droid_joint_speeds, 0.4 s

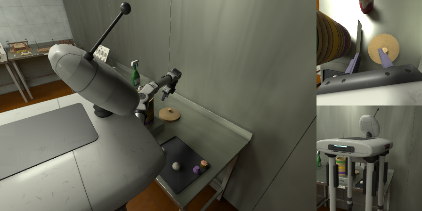R joints -63 104 96 50 96 98 82, 735 486 225, -15 32 -93, 91 41 -1, 53. Torso joints 683. Base. Camera 91 -380 872, 46 69 -56, 83 -56 -1

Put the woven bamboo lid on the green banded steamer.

[0.26, -0.26, 0.29, -0.17, 0.37, -0.50, 0.32, 0.52, 0.000, 0.000, 0.000, 0.000]
